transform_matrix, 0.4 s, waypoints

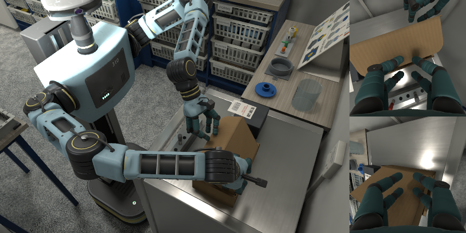R 651 -73 159, 15 50 -85, 10 -86 -49, 19, tips 19 -18 131, 19 18 131, -19 18 131, -19 -18 131. L 506 0 183, 52 -18 -84, -34 -94 0, 15, tips 18 16 131, 19 -16 131, -19 -16 131, -19 16 131. Base. Camera 701 -459 855, -37 53 -76, 85 52 -5
right matrix: 0.983 0.105 0.151 0.651 0.015 -0.864 0.503 -0.073 0.183 -0.492 -0.851 0.159; gripper: 0.019; thumb: 0.019 -0.018 0.131; index: 0.019 0.018 0.131; middle: -0.019 0.018 0.131; ring: -0.019 -0.018 0.131
left matrix: 0.786 -0.341 0.516 0.506 -0.287 -0.940 -0.183 0.000 0.548 -0.005 -0.837 0.183; gripper: 0.015; thumb: 0.018 0.016 0.131; index: 0.019 -0.016 0.131; middle: -0.019 -0.016 0.131; ring: -0.019 0.016 0.131
base: 0.000 0.000 0.000

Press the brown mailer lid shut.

right matrix: 0.983 0.094 0.159 0.638 0.002 -0.867 0.499 -0.072 0.185 -0.490 -0.852 0.152; middle: -0.019 0.020 0.130; ring: -0.019 -0.017 0.130
left matrix: 0.789 -0.341 0.510 0.497 -0.289 -0.940 -0.182 0.000 0.542 -0.004 -0.841 0.146; thumb: 0.019 0.015 0.131; index: 0.019 -0.016 0.132; middle: -0.019 -0.015 0.131; ring: -0.019 0.015 0.131
